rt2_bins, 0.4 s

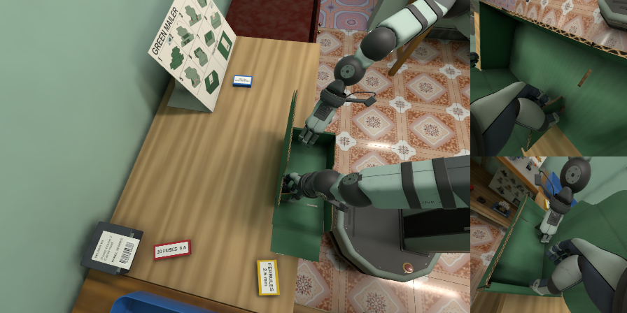R 554 -70 904, 1 0 -100, 44 90 1, 52, tips 13 8 104, 18 73 106, 3 72 105, -11 72 103. L 593 108 820, 35 46 -82, -13 89 44, 13, tips 14 -29 102, 17 -42 100, 1 -68 103, -11 -76 102. Base. Camera 671 290 1510, 16 -37 -92, -97 -23 -7

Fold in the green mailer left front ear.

0 131 153 121 128 128 72 97 128 128 128 128 127 128 128 128 128 128 128 128 128 128 128 128 128 128 253 128 128 128 128 128 128 128 128 128 128 128 128 128 128 128
